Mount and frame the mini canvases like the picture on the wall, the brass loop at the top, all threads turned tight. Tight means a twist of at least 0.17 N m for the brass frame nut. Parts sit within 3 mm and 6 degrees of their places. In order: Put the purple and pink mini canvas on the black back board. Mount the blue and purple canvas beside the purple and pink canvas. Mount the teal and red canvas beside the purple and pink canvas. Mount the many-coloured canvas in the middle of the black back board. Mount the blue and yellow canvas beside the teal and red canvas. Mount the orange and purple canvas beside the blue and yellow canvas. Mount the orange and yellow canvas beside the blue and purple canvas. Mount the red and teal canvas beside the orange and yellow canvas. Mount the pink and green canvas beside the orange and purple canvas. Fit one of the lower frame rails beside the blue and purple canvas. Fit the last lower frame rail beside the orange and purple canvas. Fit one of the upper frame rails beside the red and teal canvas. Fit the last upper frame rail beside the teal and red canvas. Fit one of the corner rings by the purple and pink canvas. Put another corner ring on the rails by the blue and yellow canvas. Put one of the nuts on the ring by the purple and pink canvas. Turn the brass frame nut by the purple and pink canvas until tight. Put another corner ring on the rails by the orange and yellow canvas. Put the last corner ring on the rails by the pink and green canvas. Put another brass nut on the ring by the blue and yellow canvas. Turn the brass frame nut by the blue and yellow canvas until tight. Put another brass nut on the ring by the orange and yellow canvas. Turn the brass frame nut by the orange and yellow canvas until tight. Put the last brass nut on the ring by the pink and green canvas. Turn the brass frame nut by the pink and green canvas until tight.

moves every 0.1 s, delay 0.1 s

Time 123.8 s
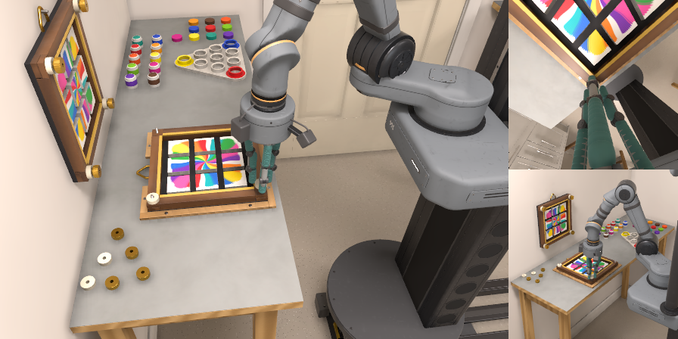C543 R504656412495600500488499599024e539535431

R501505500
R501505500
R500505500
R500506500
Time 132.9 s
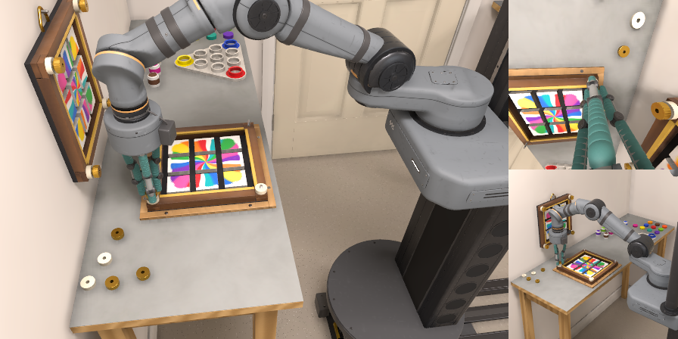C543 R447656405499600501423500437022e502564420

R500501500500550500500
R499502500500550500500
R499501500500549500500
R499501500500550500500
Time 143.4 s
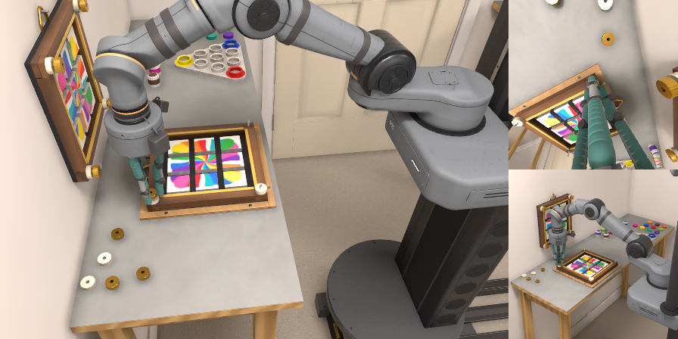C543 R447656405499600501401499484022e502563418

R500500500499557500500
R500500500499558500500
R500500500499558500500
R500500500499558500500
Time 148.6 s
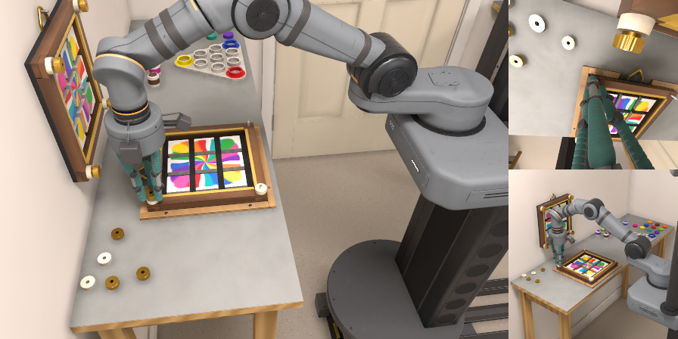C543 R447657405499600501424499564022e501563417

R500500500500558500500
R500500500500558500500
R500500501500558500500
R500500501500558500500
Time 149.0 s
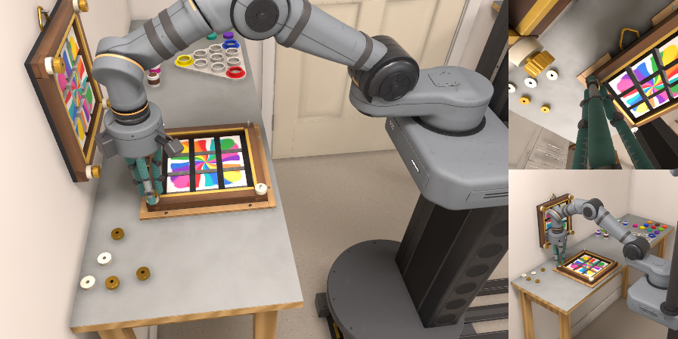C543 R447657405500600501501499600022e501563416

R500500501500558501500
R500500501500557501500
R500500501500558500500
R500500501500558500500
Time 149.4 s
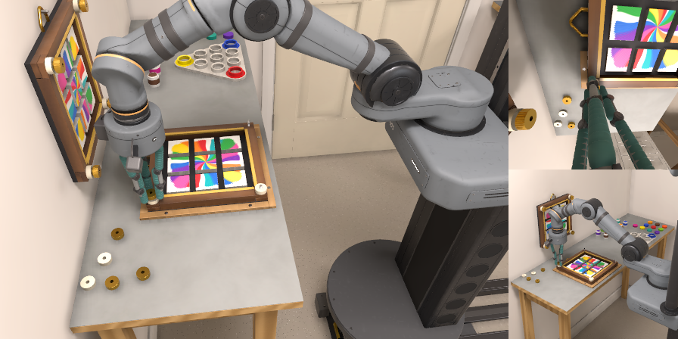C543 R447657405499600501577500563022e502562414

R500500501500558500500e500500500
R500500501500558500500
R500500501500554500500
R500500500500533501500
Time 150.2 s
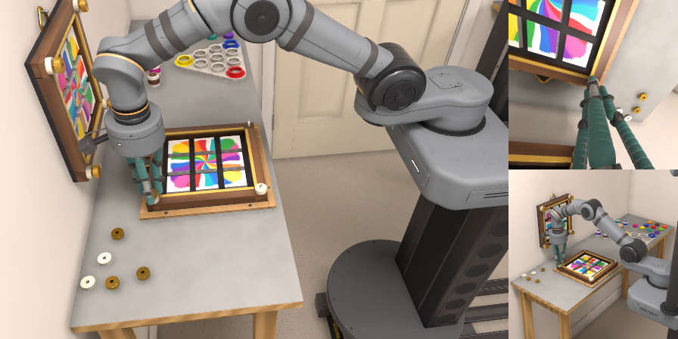C543 R447657405499600501593501462022e502562413

R500500500500492500510
R500500500500481500509
R500500500500465500500
R501500499500450500500
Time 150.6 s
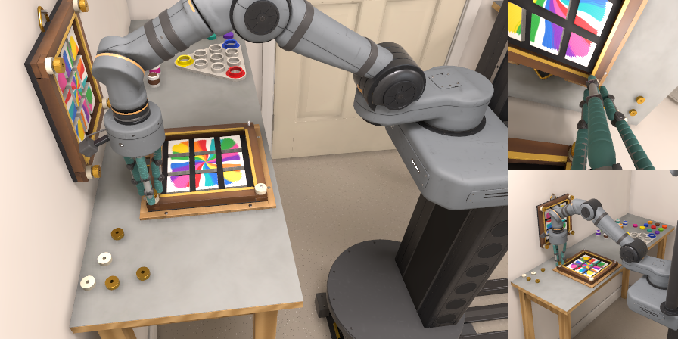C543 R447657405499600501598501482031e502562413

R500500500500444500500
R500500500500442500500
R500500500501442500500
R500500500501442500500
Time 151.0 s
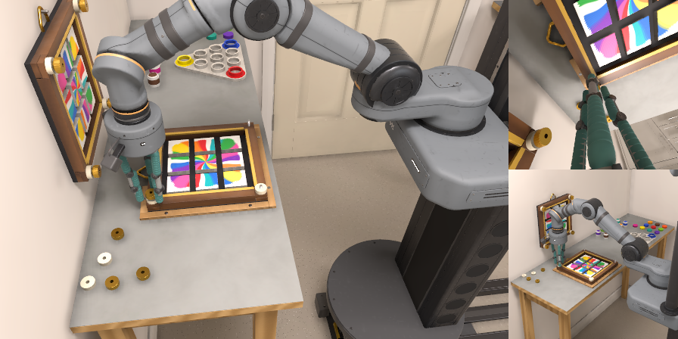C543 R447657405499600501571500570031e502562415

R500500500500443499500
R500500500500443499500
R500500500500442500500
R500500500500442500500
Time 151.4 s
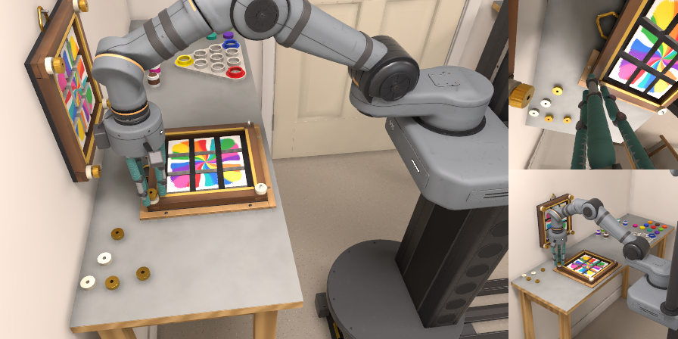C543 R447657405499600501503499600031e502563417

R500500500500442500500
R500501500500442500500
R500500500500442500500
R500500500500443500500
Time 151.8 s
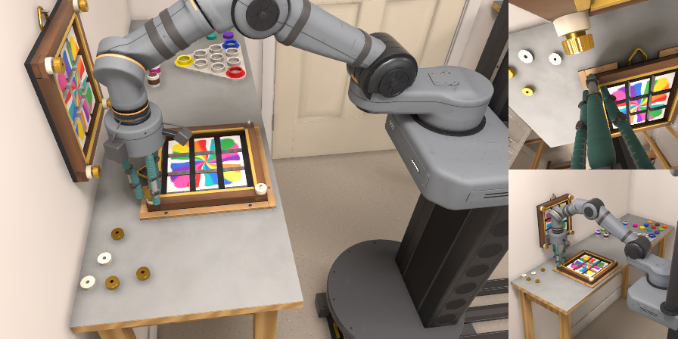C543 R447657405499600501425499566031e502563418

R500500500501443500500
R500500500501442500500
R500500500500442499500
R500500501500442499500
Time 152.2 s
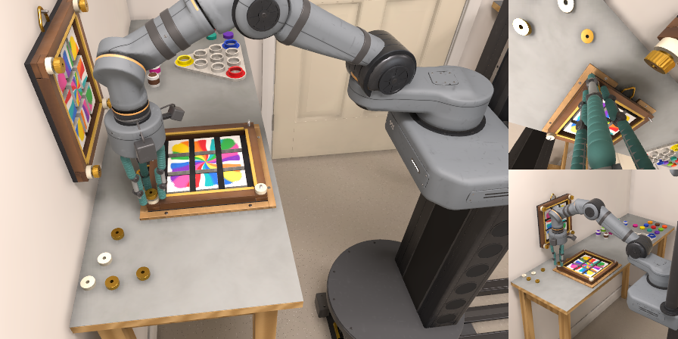C543 R447657405499600501401499485031e501564419

R500500500500442500500
R501500500500448500482
R500500499500474500500
R500500500500506500500
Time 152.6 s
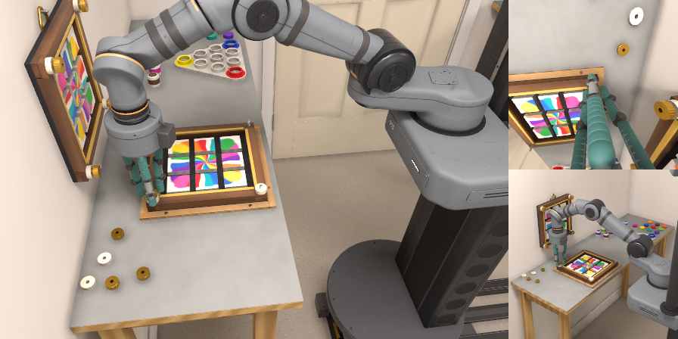C543 R447657405500600501441500419028e501565420

R500500500500533500500
R500500500500550500500
R500500500500557500500
R500500500500558500500
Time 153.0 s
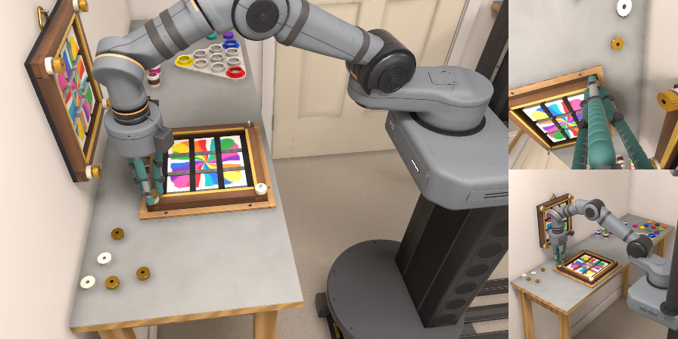C543 R447657405500600501408500461022e501564419

R500500500500558500500
R500500500500558500500
R500500500500558500500
R500500500500558500500
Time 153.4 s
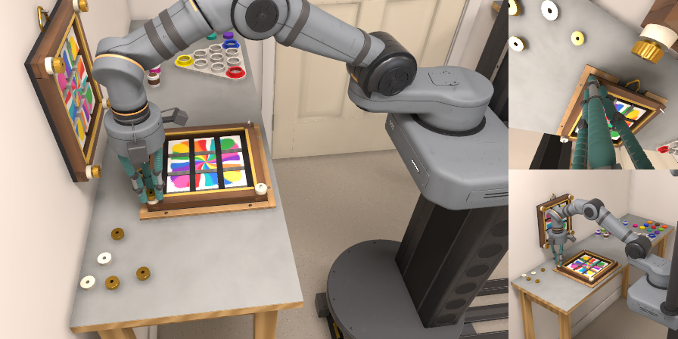C543 R447657405500600501411499546022e501563418

R500500500500558500500
R501500500500558500500
R501500500500557501500
R501500500500557501500
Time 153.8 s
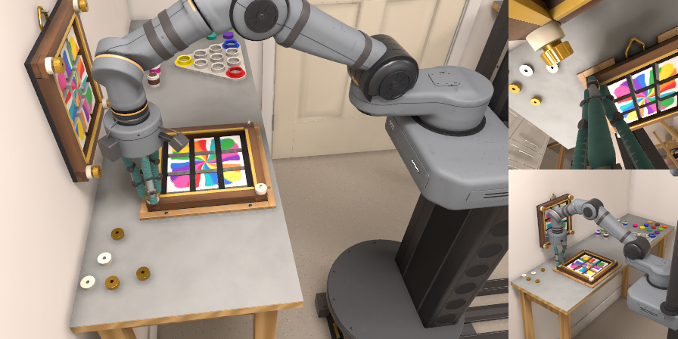C543 R447657405500600501479499598022e501563416

R500500500499558500500
R500500500499558500500
R500500500500558500500
R500500499500558500500e500500500
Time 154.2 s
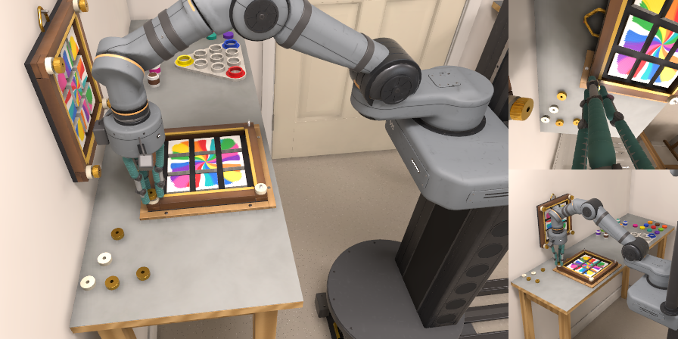C543 R447657405499600501562500579022e502562414

R500500499500558500500
R500500500499557500500
R500500499499557501500
R500500499500554501500
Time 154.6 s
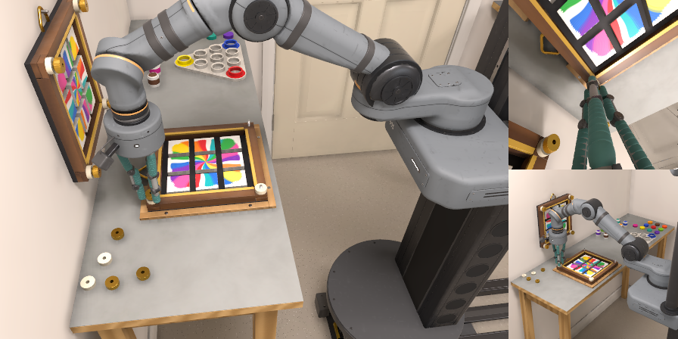C543 R447657405500600501600500503022e502562414

R500500499500534500500
R500500499500512500500
hold
hold
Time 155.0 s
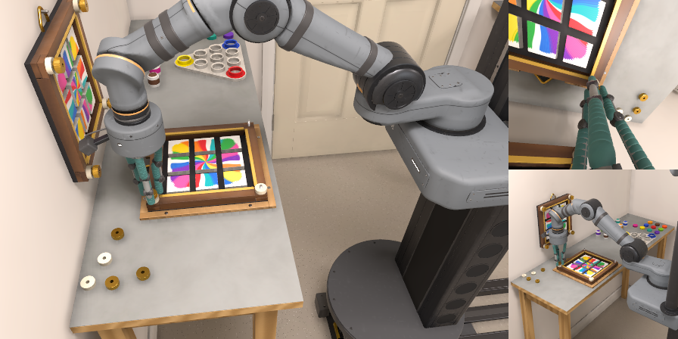C543 R447657405499600501593501462022e502562413

R500500499500492500510
R500500499500482500509
R500500500500466500500
R500500501500452500500
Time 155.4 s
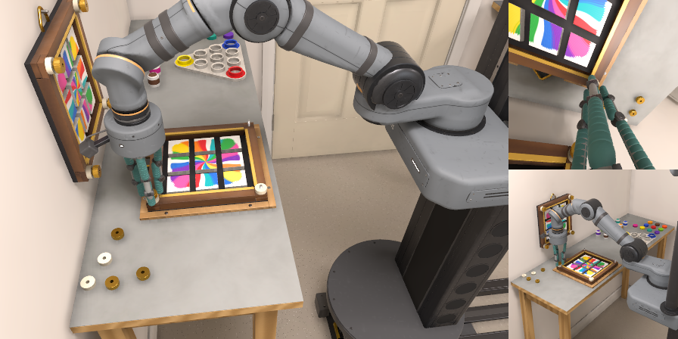C543 R447657405499600501598501481031e502562413

R500500501500446500500
R500500501500445500500
R500500500500445500500
R500500500500445500500
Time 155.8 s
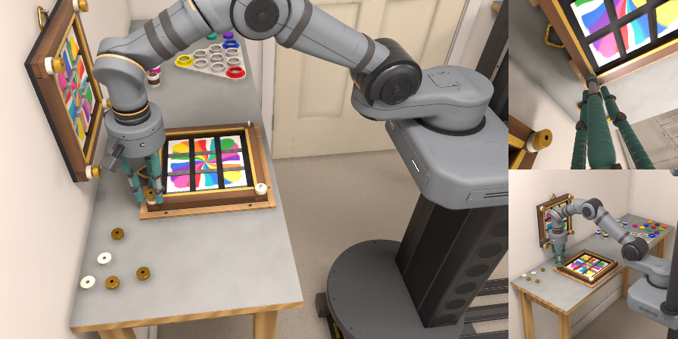C543 R447657405499600501581500559031e502562415

R500500500501445500500
R500500500501445500500
R500500500500444499500
R500500501500445499500
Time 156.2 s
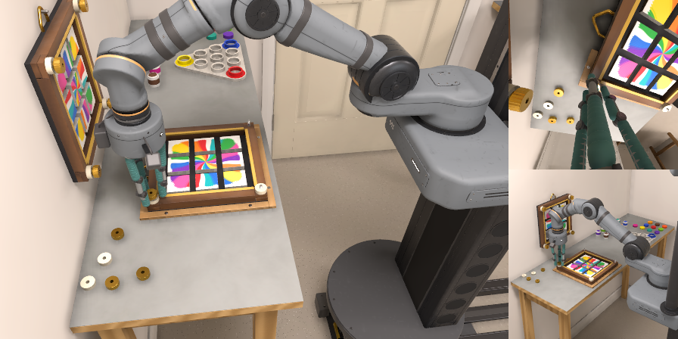C543 R447657405499600501511499599031e501563417

R500500500500445500500
R500500500500445500500
R500500500500445500500
R500500500500445500500
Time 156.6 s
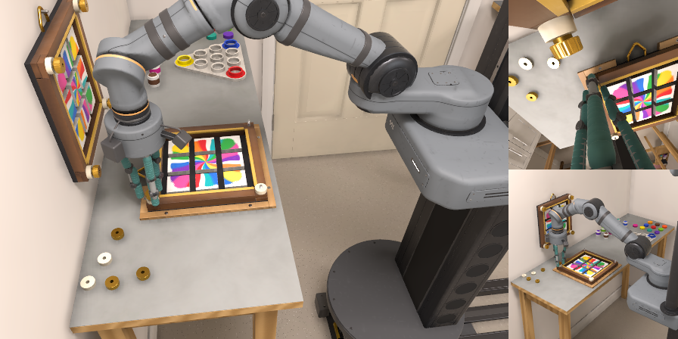C543 R447657405499600501433499574031e501563418

R500500500500445500500
R500500500501445500500
R500500500501445500500
R500500500500444499500
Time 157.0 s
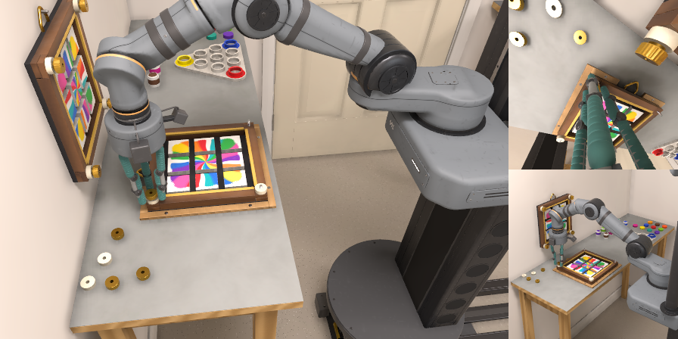C543 R447657405499600501400499500031e502564419

R500500500500444499500
R500500501500450500482
R500500500500476500500
R500500500500506500500
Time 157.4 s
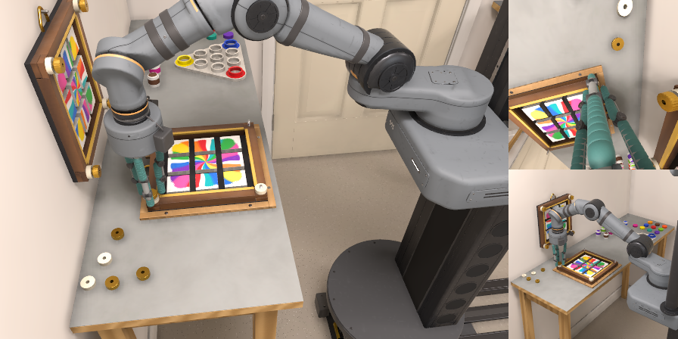C543 R447657405500600501427500432030e501565420

R500500500500533500500
R500500499500550500500
R500500499500557500500
R500500499500558500500
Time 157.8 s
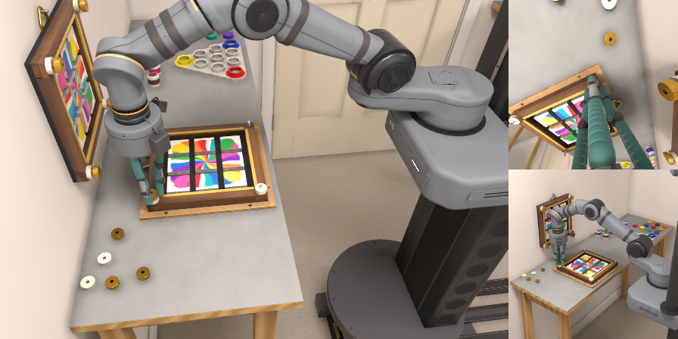C543 R447657405500600501402500479022e501564419

R500500499500558500500
R500500500500558500500
R500500500500557501500
R500500500500557501500
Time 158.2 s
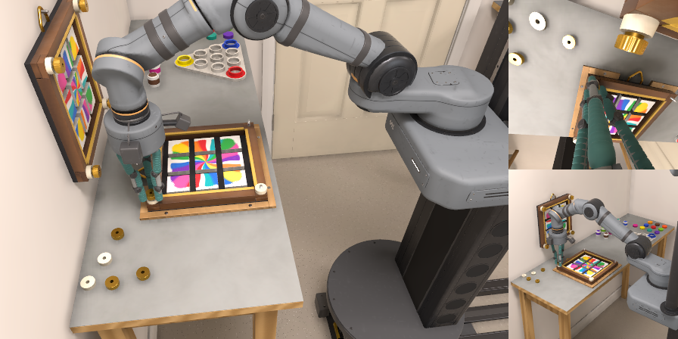C543 R447657405500600501422499562022e501563417

R500500500499558500500
R500500500499556500500
R500500500500546500500
R500500500500535500500
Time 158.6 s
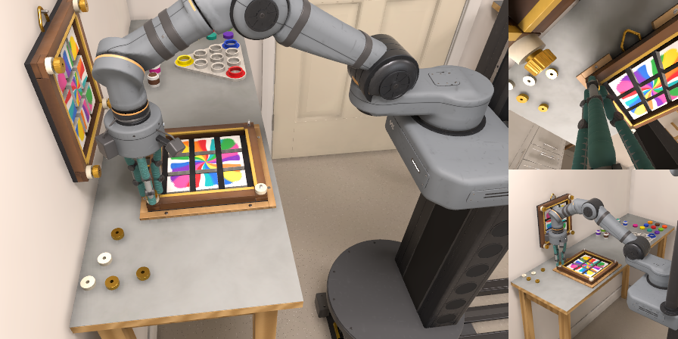C543 R447657405500600501494499600022e501563416

R500500500500530500500
R500500500500529500500
R500500500500529501500
R500500500500530501500
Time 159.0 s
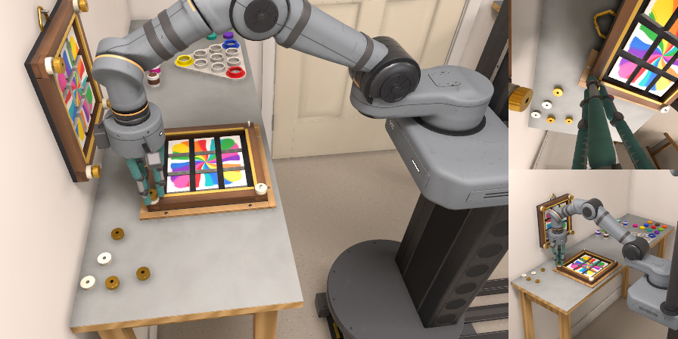C543 R447657405500600501539499592022e502562415

R500500500500530500500
R500500500500528500500
R500500500500521500500
R500500500500500500500
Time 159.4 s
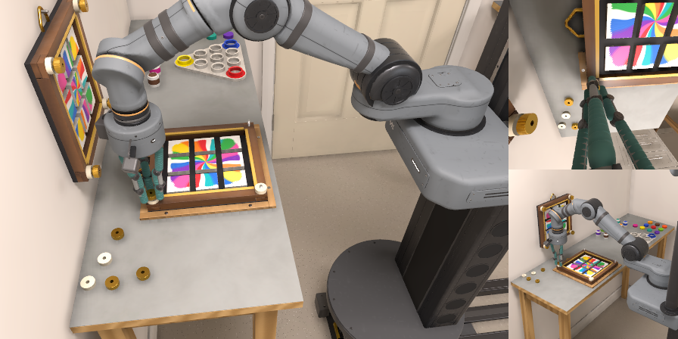C543 R447657405499600501573500568022e502562414

hold
hold
hold
hold
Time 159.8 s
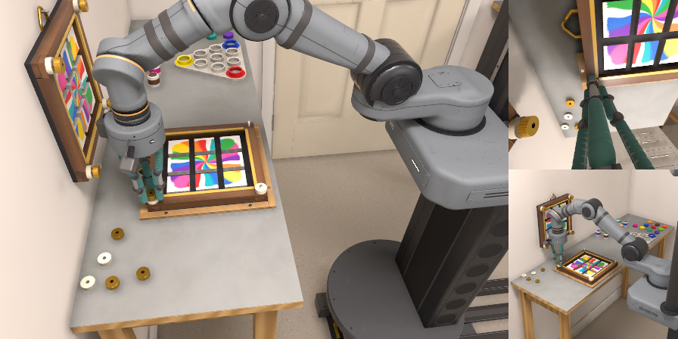C543 R447657405499600501571500570022e502562414

R500500500500502500500
R500500500500514500500
R500500500500528500500
R500500500500534500500
R500500500500533500500
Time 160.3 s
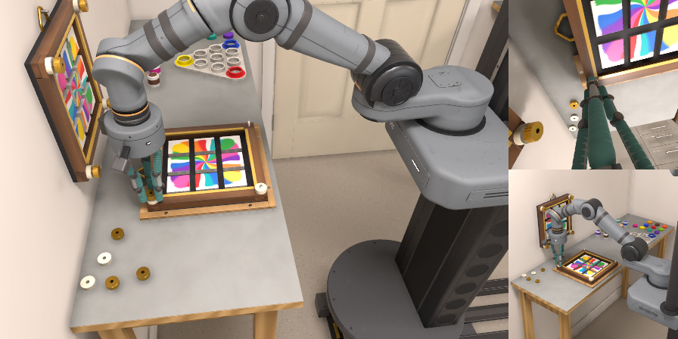C543 R447657405500600501587500549022e502562414

R500500500500521500500
R500500500500509500500
hold
hold
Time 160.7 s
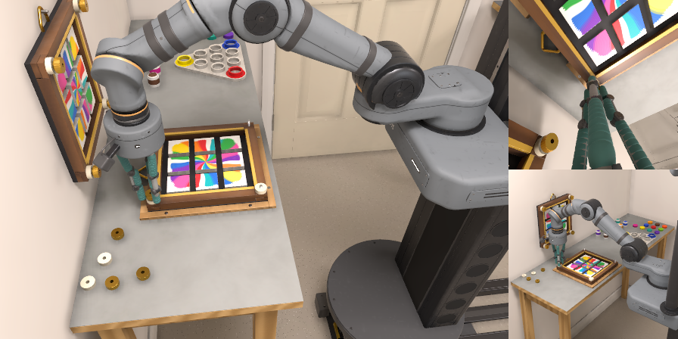C543 R447657405500600501597500526022e502563413

R501500500500500500510
R501500500500500500509
hold
hold
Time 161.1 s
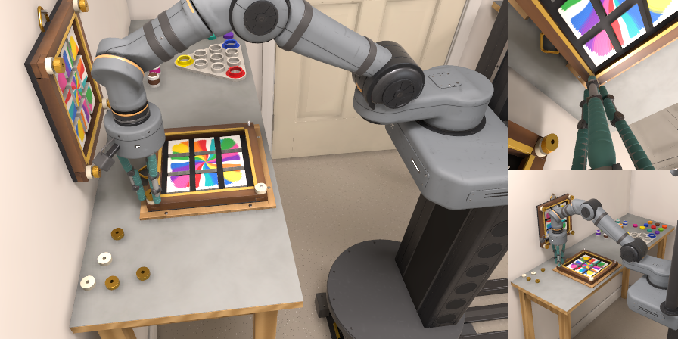C543 R447657405500600501597500526029e502562413

hold
hold
R499486499
R498472496500500501500
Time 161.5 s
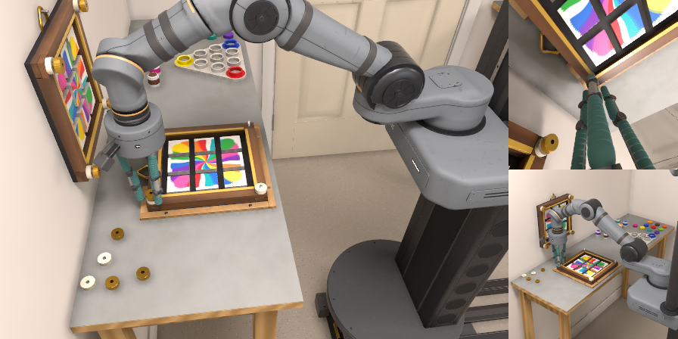C543 R447655405500600501597500526031e502562413

R493471484499499503500
R487477468498498505500
R481488455498498506500
R478498450497498508500
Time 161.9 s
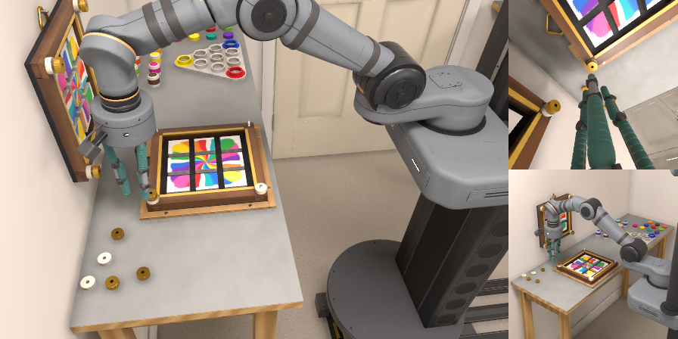C543 R441645393493600499596507528031e503562407

R478506451497498508500
R478511456497499508500
R481521469498499506500
R486529482
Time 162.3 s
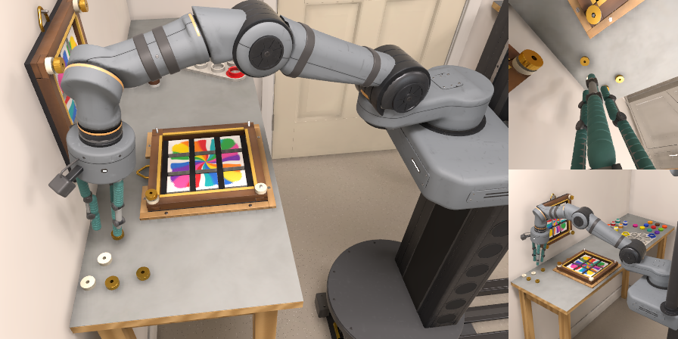C543 R433650375483598495594518529031e501572397

R490531493499500502500
R492528497
R496517499
R498506500
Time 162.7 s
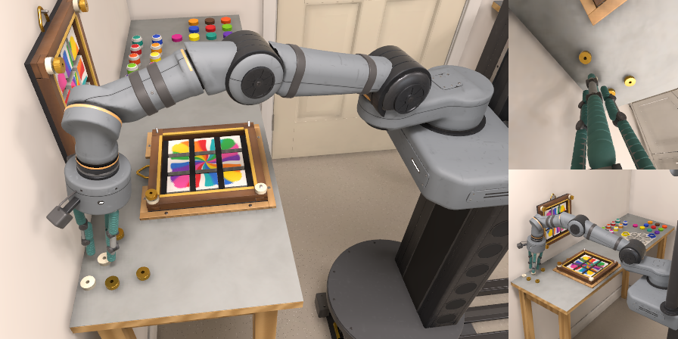C543 R430661372482598495594519529031e498580396

hold
hold
hold
R499503500
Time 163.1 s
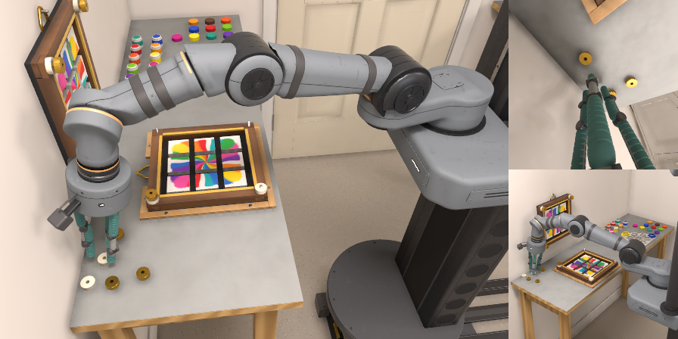C543 R430661372481598494594519529031e498580396

R499505501
R499506501
R499505500
R499505500
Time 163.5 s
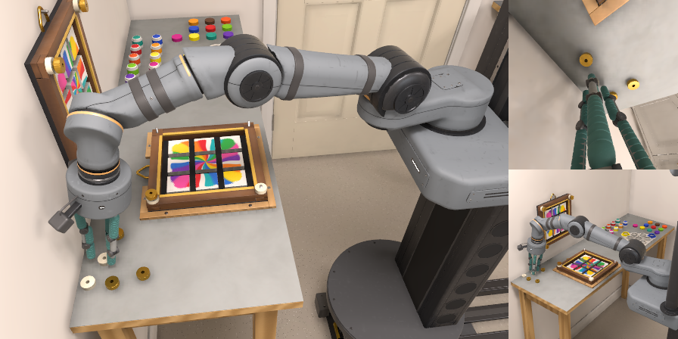C543 R429663373481598494594520529031e498581396

R499505500
R499504499
R499504499
R499505499
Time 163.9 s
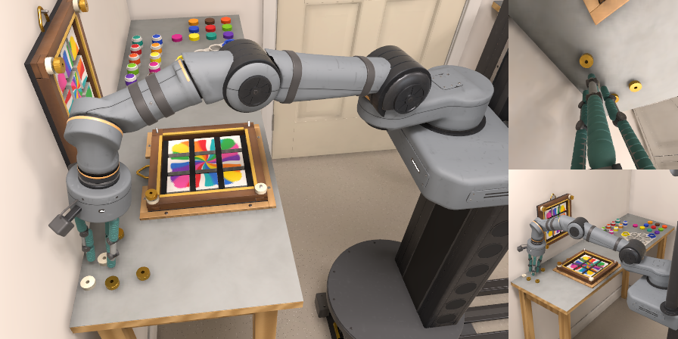C543 R429665373481598494594519529031e497583396

R499505500
R499504500
R500500500
hold
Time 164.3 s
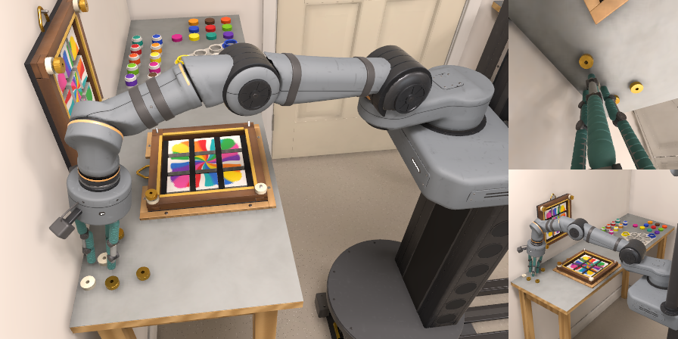C543 R429666373481598495594519529031e497584396

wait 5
R500501500500500500491
hold
hold
hold
hold
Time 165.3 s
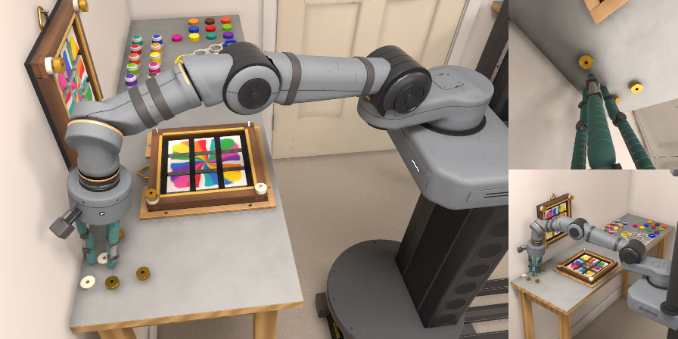C543 R429666373481598495594519529031e497584396

hold
hold
hold
R500500500500500499500
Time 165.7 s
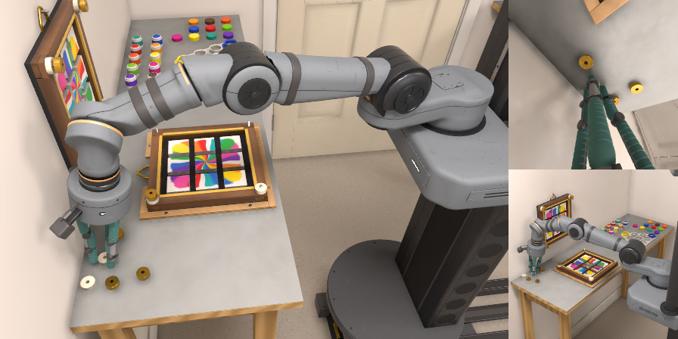C543 R429666373481598495594519529024e497584396

R505501501500500498500
R509501504501500496500
R513501505502501495500
R512501505502500495500
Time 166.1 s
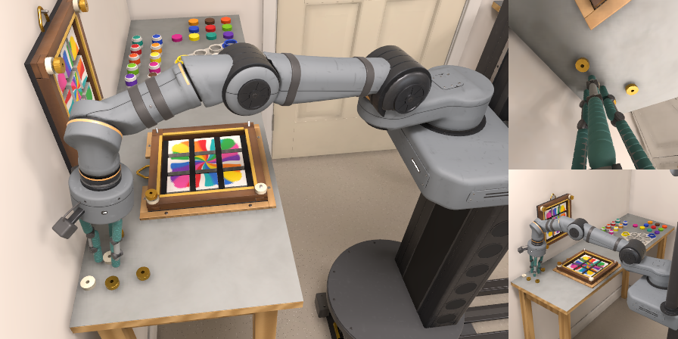C543 R432666374486599496595514529025e497584396

R513501504502500495500
R513500504501500495500
R514500504501500495500
R513500505502500495500
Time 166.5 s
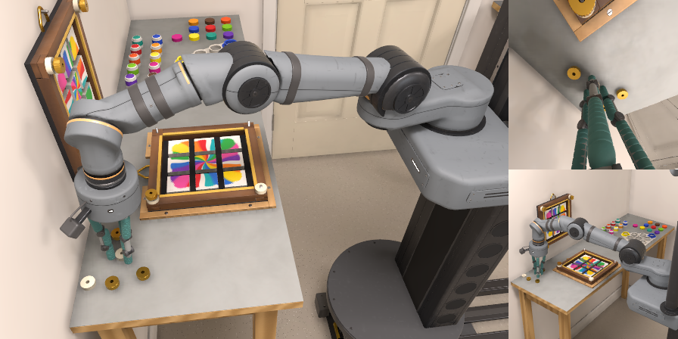C543 R438667375493600498595507529024e497583396

R513501505502500495500
R512501504502500495500
hold
R503501501
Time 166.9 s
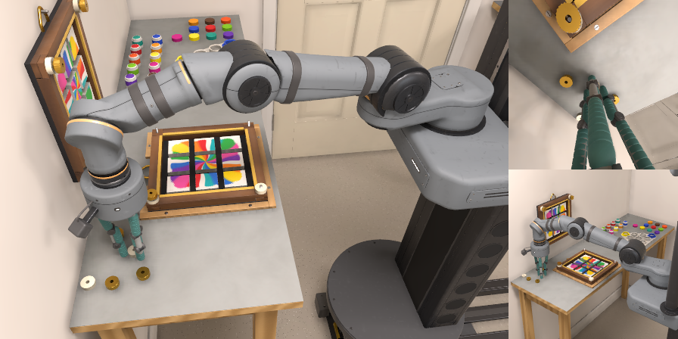C543 R442667377499600500596500529024e497583396

hold
R500500500500500500490
hold
hold
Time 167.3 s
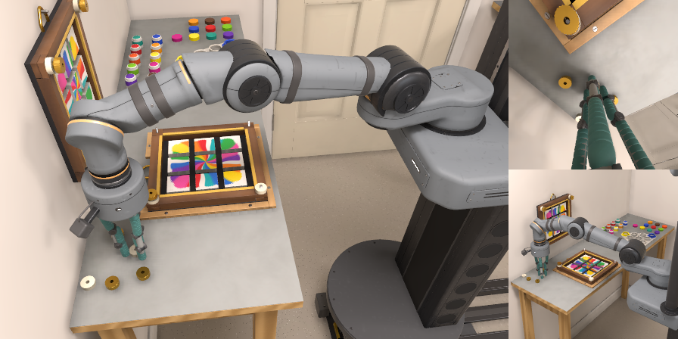C543 R442667377500600500596500529024e497583396

hold
hold
hold
R500484500
R501467500
